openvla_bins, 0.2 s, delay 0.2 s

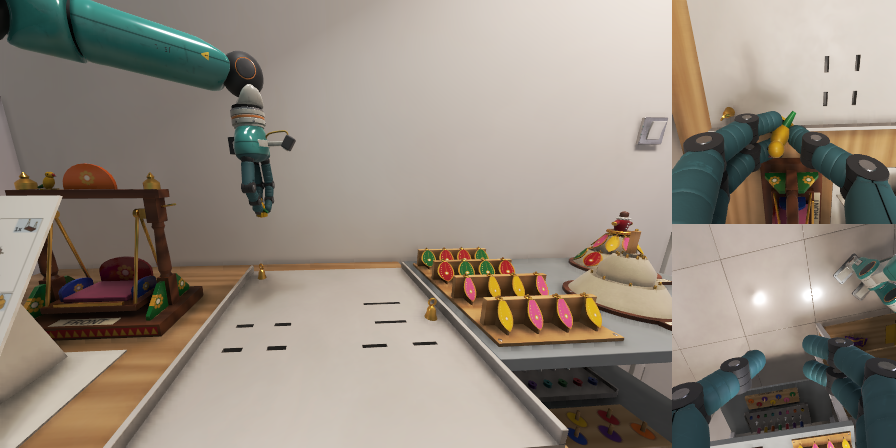R 466 1 -211, 0 98 22, -100 -2 9, 29, tips 0 -24 145, 12 23 146, -12 23 147. L -154 -38 455, 6 97 22, -3 23 -97, 2, tips 0 11 145, 12 -10 147, -12 -8 146. Base. Head 46 11. Camera 286, 0 -98 -20

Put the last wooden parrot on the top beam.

128 128 128 128 128 128 60 128 128 128 128 128 128 128 128 128 95 111 121 128 112 123 1 128 128 128 128 128 128 128 128 128 128 128 128 128 128
